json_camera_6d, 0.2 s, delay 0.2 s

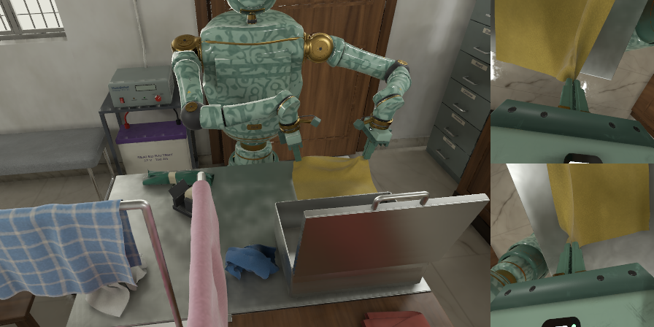R 183 -23 1173, 28 77 58, 3 59 -80, 2. L 423 -30 1171, -10 79 61, -13 -62 78, 2. Base. Camera 769, -3 -81 -59
{"right": {"position": [0.183, -0.023, 1.173], "rotation": [0.960, -0.239, -0.144, 0.028, 0.594, -0.804], "gripper": 0.002}, "left": {"position": [0.423, -0.030, 1.171], "rotation": [-0.986, 0.002, -0.169, -0.134, -0.615, 0.777], "gripper": 0.002}, "base": [0.000, 0.000, 0.000]}

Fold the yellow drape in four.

{"right": {"position": [0.184, 0.009, 1.131], "rotation": [0.949, -0.272, -0.157, 0.008, 0.520, -0.854], "gripper": 0.003}, "left": {"position": [0.424, 0.002, 1.126], "rotation": [-0.993, -0.122, 0.009, 0.070, -0.507, 0.859], "gripper": 0.003}, "base": [0.000, 0.000, 0.000]}
